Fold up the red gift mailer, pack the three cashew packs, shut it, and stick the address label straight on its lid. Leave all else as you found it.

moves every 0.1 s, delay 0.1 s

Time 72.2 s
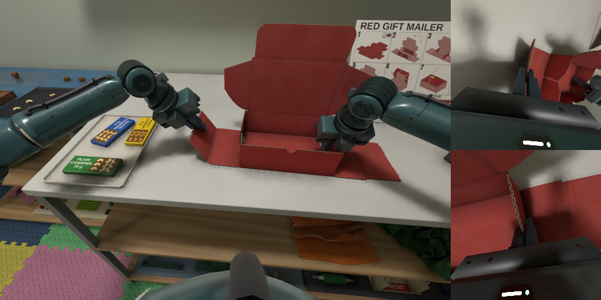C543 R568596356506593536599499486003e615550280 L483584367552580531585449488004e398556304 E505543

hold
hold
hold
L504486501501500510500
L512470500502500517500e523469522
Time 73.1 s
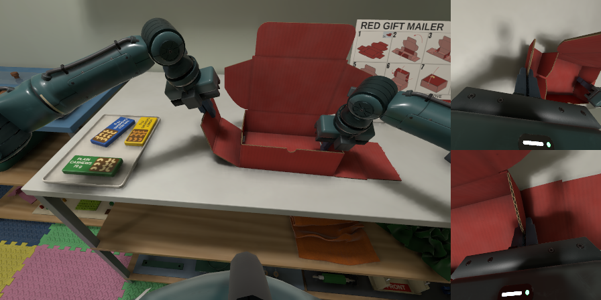C543 R568596356506593536599499486003e615550280 L491570365530589534595473486002e412543314 E505543

L539483496502500519500
L537490496502501518532
L524496498502501510500
hold
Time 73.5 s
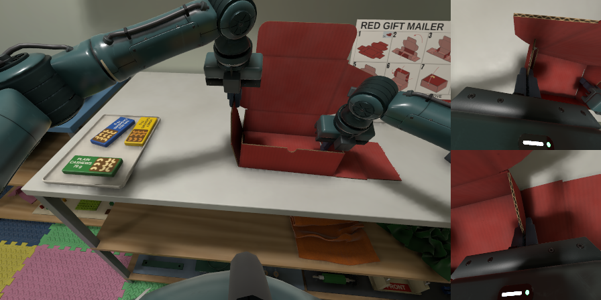C543 R568596356505593537599500486003e615550280 L504563364507593537599498486002e436531319 E505543

L501503502500500500500
hold
hold
L500502503
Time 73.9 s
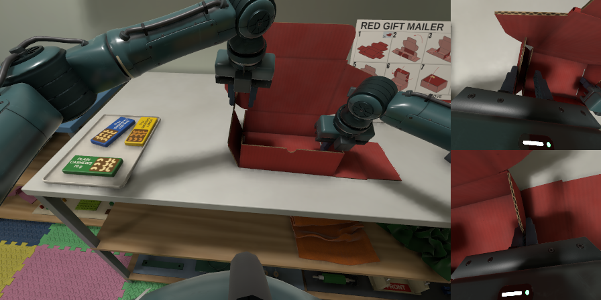C543 R568596356506593536599499486003e615550280 L508562363502592538599504486034e439530319 E505543

L492498504499500498500
L484493505499500495500
L479493506498500490500
L479496506497500486500e463508495
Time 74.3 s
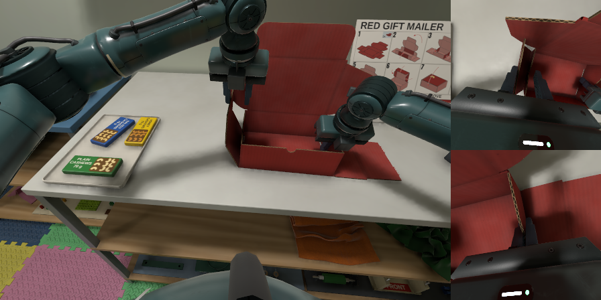C543 R568596356506593536599499486003e615550280 L505560363505592538599500486034e434530319 E505543

L478498506497500484500e459511492
L477498506497500484500
L475501507497500484500
L472504509497500484500
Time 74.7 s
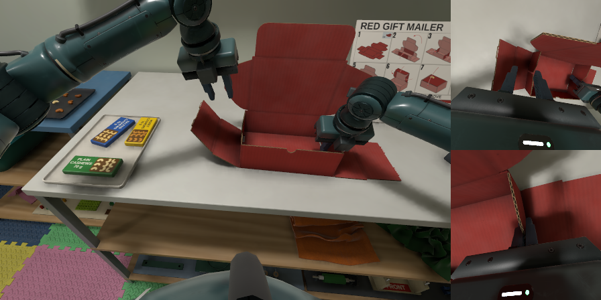C543 R568596356506593536599499486003e615550280 L496558364523591535597481486034e418535316 E505543

L468510510497500484500
L466514511498500484466
L471515509498500486500
L481513506498500489500
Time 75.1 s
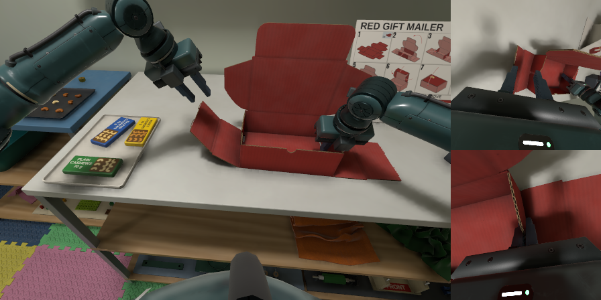C543 R568596356506593536599499486003e615550280 L482560368547583531588455487031e402544309 E505543

L492509504499500493500
L498505503
hold
hold
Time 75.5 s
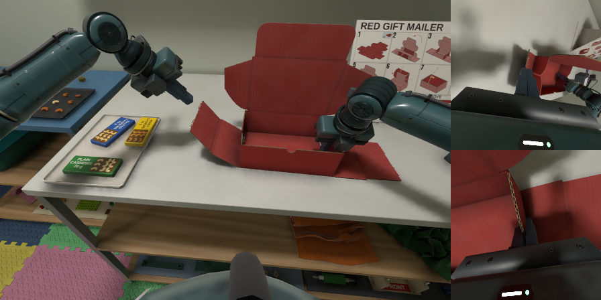C543 R568596356506593536599499486003e615550280 L476563369556577530583445487000e396549304 E505543

hold
hold
L495515503499499496500
L490529504498499492500
L492542504498499491500e487521484
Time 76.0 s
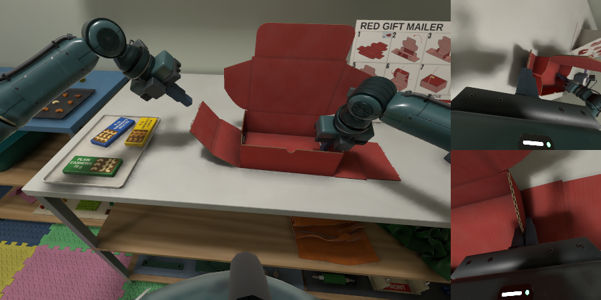C543 R568596356506593536599499486003e614550280 L475567369558575530581442488000e395550303 E505543

L502545502498500492500e492521487
L514538500499500494500
L524526499499500495500
L530519499499500496500
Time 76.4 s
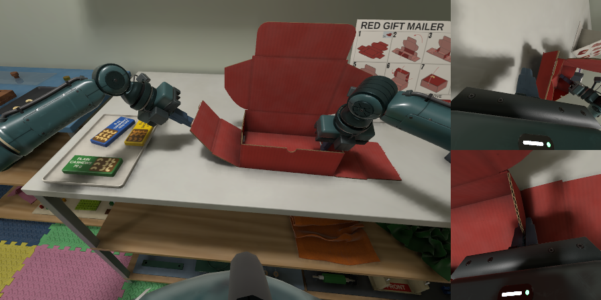C543 R568596356506593536599499486003e615550280 L477582369566569529574433489000e392559298 E505543

L530517499499500496500
L529507500499499494500
L527494501500499493535
L527486501500499493500
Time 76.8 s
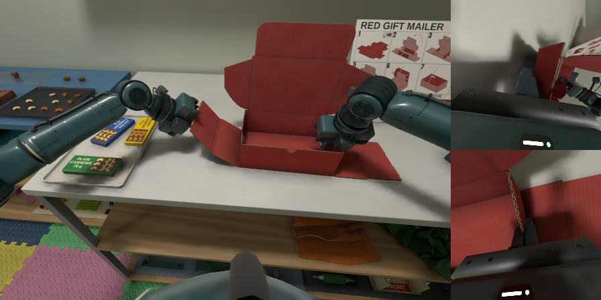C543 R568596356506593536599499486003e615550280 L490585368572564529568427490000e398564301 E505543

L530486501500499495540
L532490501500499497540
L529493503501498499540
L527492503502498500540
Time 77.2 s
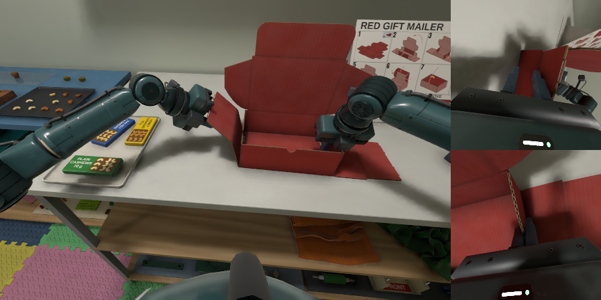C543 R568596356506593536599499486003e615550280 L499579367575559529564423491029e403564304 E505543

L525491503502498500531e515493511
L524493502
L524494502501499500500
L522500502
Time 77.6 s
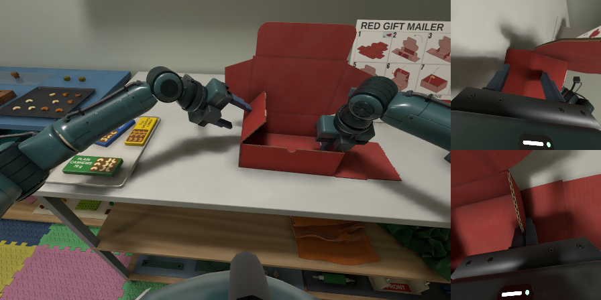C543 R568596356506593536599499486003e615550280 L510575367575558533563423491069e409562308 E505543

L518505502500499501500
L513512502501499504500
L507517502501500508500
L506521501501500511500
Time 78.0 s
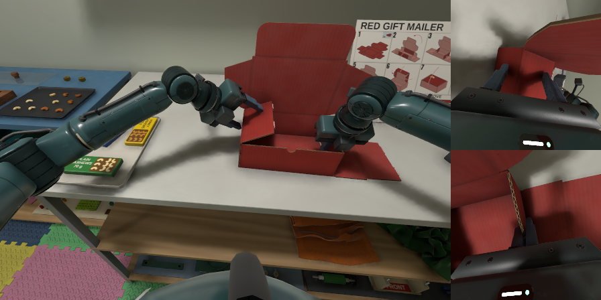C543 R568596356506593536599499486003e615550280 L516576367572560535566426490070e414562311 E505543

L506524501501500514492
L506523501500501516500
L505519501500501518484
L504518500501501519500
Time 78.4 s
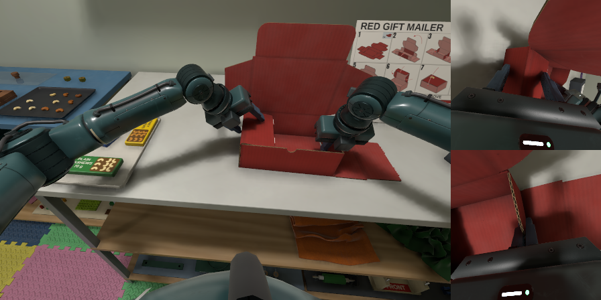C543 R568596356506593536599499486003e615550280 L516581368558572537580441488061e419559314 E505543

L505517500501501519490
L504518500501500519500
L504518500501501518492e523486507
L502517500501501518500
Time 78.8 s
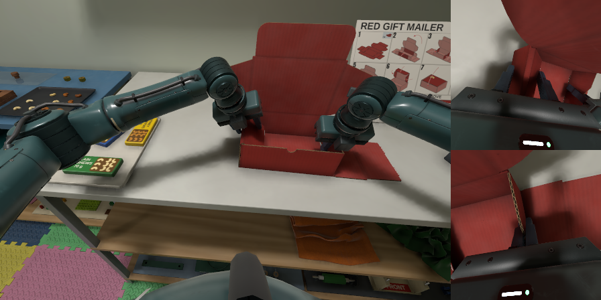C543 R568596356506593536599499486003e615550280 L516584368538583540592464487048e428552317 E505543

L503517500500501518492
L501516500500501518500
L502514500501501518494
L501513500501500518500
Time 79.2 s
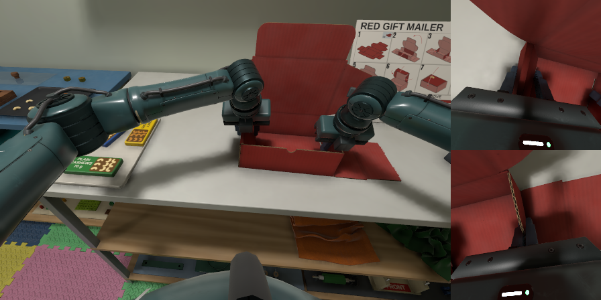C543 R568596356506593536599499486003e615550280 L515588368511589544599494486032e438547319 E505543

L501511500501500516490
L500509501500501508490
L504508500498501499490
L502508500498500494490
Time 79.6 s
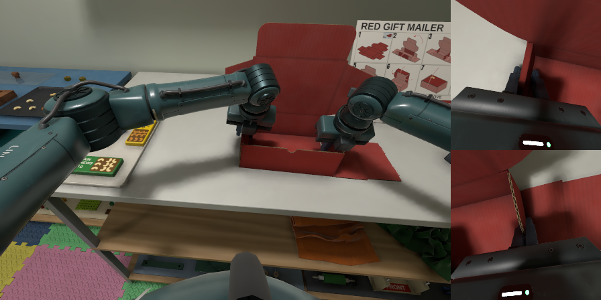C543 R568596356506593536599499486003e615550280 L513589368497589546599510486024e445544320 E505543

L502508501498501492479
L501508501498500492500
L502506501498500493500
L501505501498500498500
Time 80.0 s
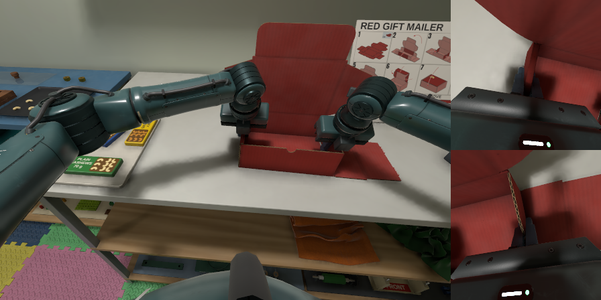C543 R568596356506593537599499486003e615550280 L512589368507589544599499486009e438546319 E505543

L501503501499500501500
L501503501499500501500
L501503501499500501500
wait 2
L501506501500500500507
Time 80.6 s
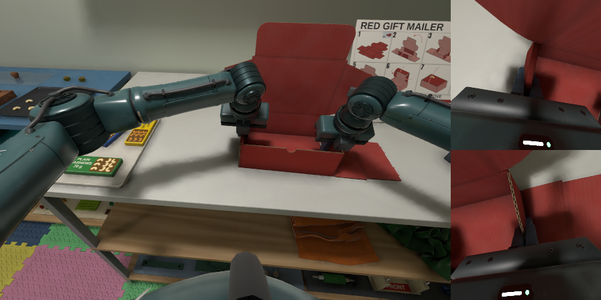C543 R568596356506593537599499486003e615550280 L512589368507589544599500486008e438546319 E505543

L501510501
L501516501501500500500
L501522501e498506499
L501525501498500500507
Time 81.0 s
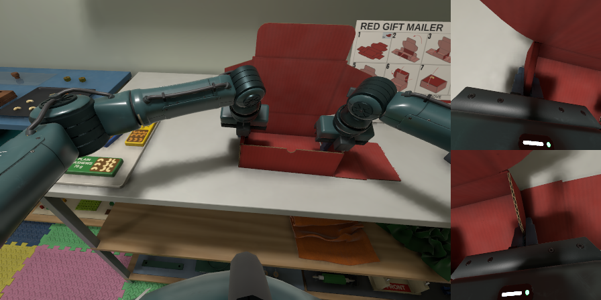C543 R568596356506593537599499486003e615550280 L512590369507588546599500486009e438547319 E505543

L501525501
L501527501
L501530502
L501530502500500501500
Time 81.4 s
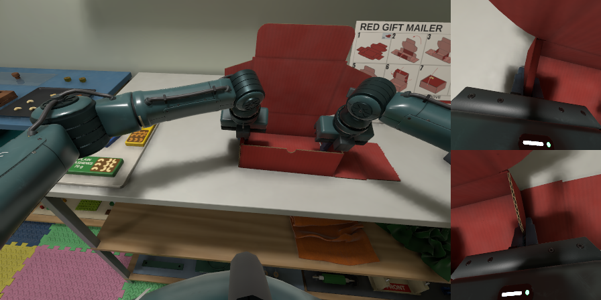C543 R568596356506593537599499486003e615550281 L512593368507589545599499486009e438547320 E505543

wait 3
L501529503
L501530503
hold
L501531503
hold
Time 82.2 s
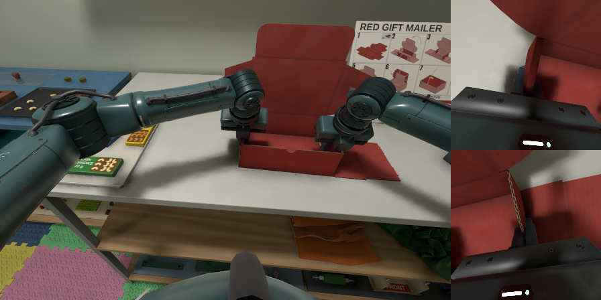C543 R568596357506593537599499486003e615550281 L512593368507590544599499486009e439548320 E505543

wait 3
L501527503
L501524503502500502500
L501521503502500503500
L501519503502500503510
L501517503502500503506
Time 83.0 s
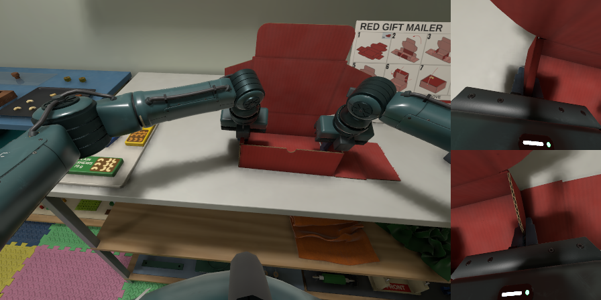C543 R568596356506593537599499486003e615550281 L512593368507590543599499486009e439547320 E505543

L501514503
L501512503
L502509503503499502497
hold
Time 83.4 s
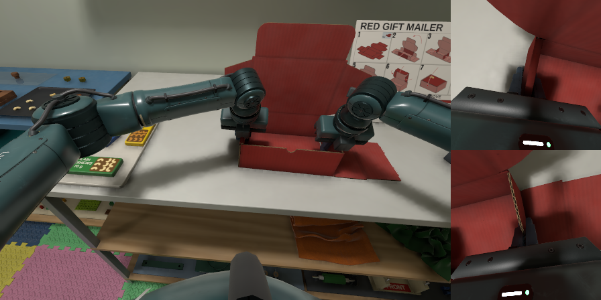C543 R568596356506593537599499486003e615550280 L512593368506590543599501485015e439547319 E505543

L502510503503499502497
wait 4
L501514503
L501517503
L501520503
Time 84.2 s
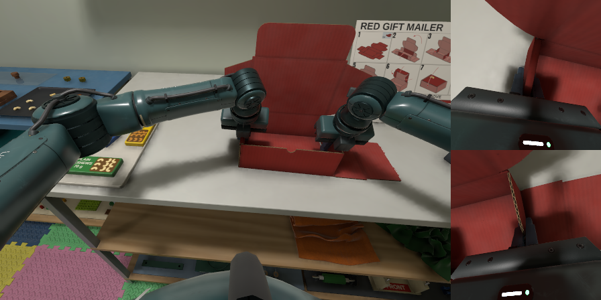C543 R568596356506593537599499486003e615550280 L512592368506590544599501486011e439547319 E505543

L501523502501499502500
L501526502
L500528502
L500528503
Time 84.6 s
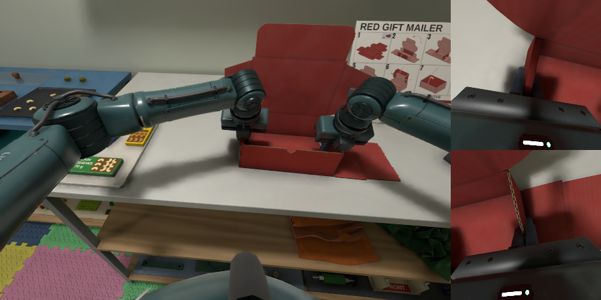C543 R568596356506593537599499486003e615550281 L512593368506589544599500486011e439548320 E505543

hold
hold
L501508503502500501495
L501491503502500500495e497491501
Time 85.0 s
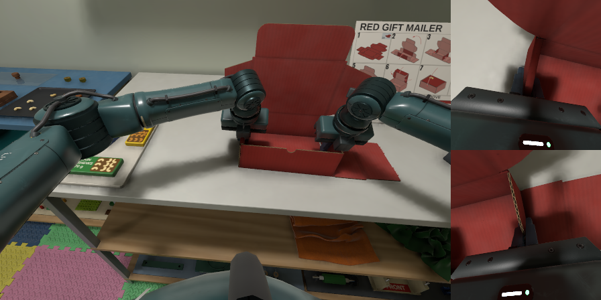C543 R568596356506593537599499486003e615550281 L512593368506590543599500486011e439548320 E505543

L501487504504500499489
L502488504
L502492504504500498500
hold
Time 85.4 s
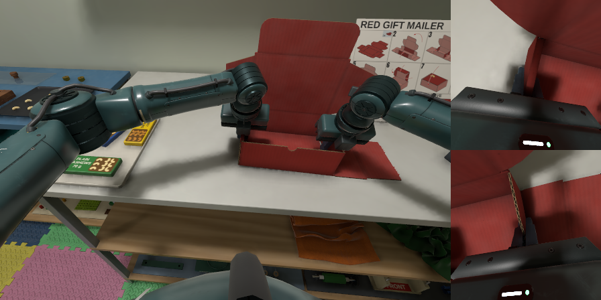C543 R568595356504593537599502486003e615550279 L511591367504591542599501486009e439545319 E505543

hold
hold
L501502503503500495505
L501508503503500494500
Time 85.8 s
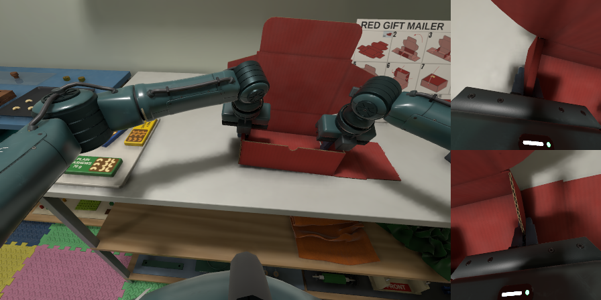C543 R568596356503593537599503487003e615550279 L512590367503591542599503486009e440545319 E505543

L501513503503500494505
L501515502
L501516502
L501521502
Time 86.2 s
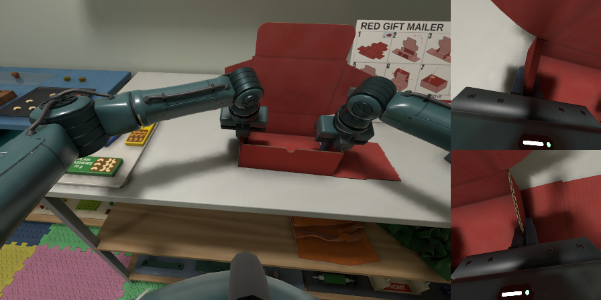C543 R568596356506593537599499486003e614550280 L512592368508590543599498486009e438547319 E505543

L501525502
L501529501
hold
L500529501
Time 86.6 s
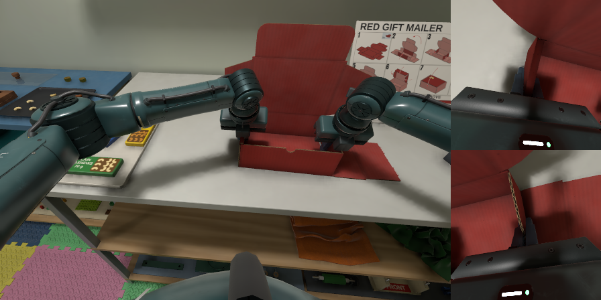C543 R568596357506593537599499486003e614550281 L512592369508589544599498487009e438548320 E505543

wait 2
L501531501
L501532501
L501533501
L500535501
hold
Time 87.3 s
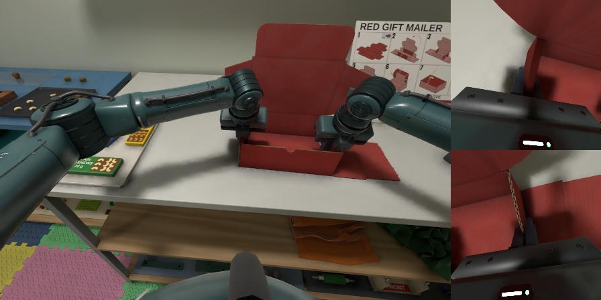C543 R568596357506593537599499486003e614550281 L512592369508589545599498487009e438548320 E505543

hold
hold
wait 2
L501530500500501501508
L501525500500501502500
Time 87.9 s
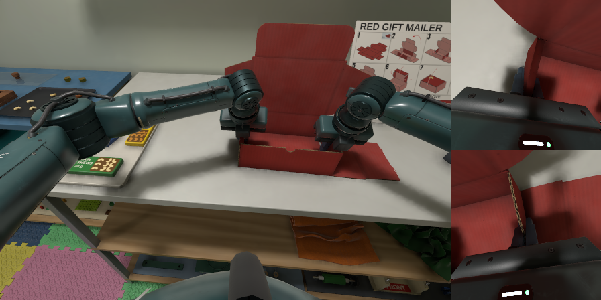C543 R568596357506593537599499486003e614550281 L512593369508589545599498487009e438548320 E505543

L501521501501500502500
L501519501502500501510
L501517502502500501505
L500515501
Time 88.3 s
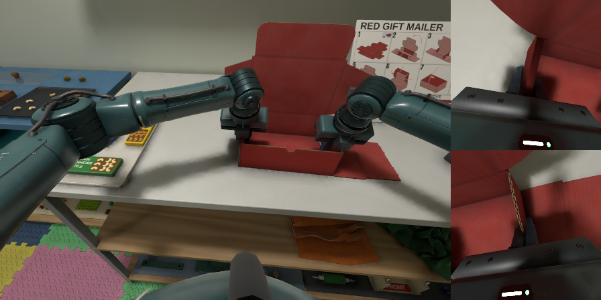C543 R568596356506593537599499486003e614550281 L512593368507590544599499486018e438548319 E505543

L500512501
L500510501501499501497
hold
L500510501501500502497
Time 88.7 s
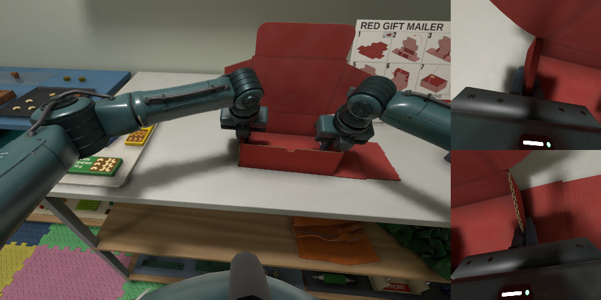C543 R568596356506593537599499486003e614550280 L512592368508589544599498486012e438548319 E505543

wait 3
L501511500
L501514501
L501517501
L501520501
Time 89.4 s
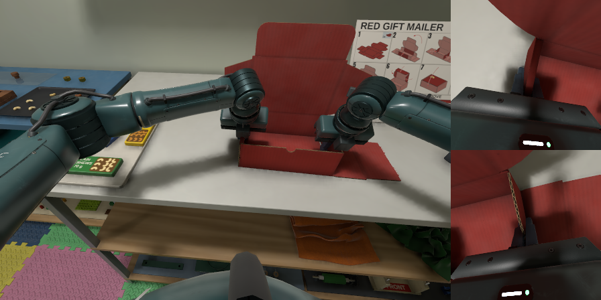C543 R568596356506593537599499486003e615550280 L512592368507589545599500486009e438548319 E505543

L501523500
L501526500e500507499
L501529500
hold
hold
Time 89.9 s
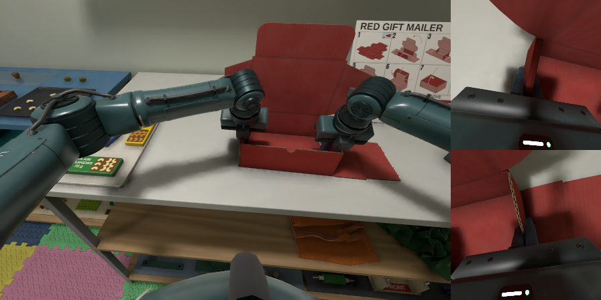C543 R568596356506593537599499486003e614550281 L512592369507589545599499486010e438547320 E505543

hold
hold
hold
R501515498
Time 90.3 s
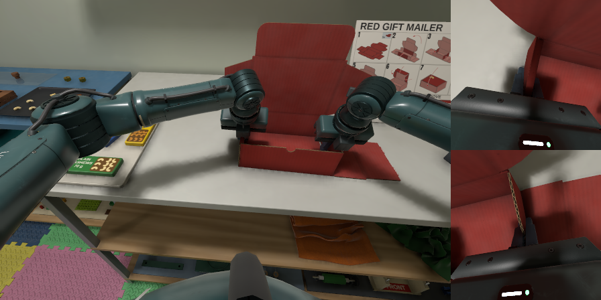C543 R568596357506593537599499486003e615550281 L512592369507589545599499486009e438547320 E505543

R502507498496500498523
R501505498
hold
hold
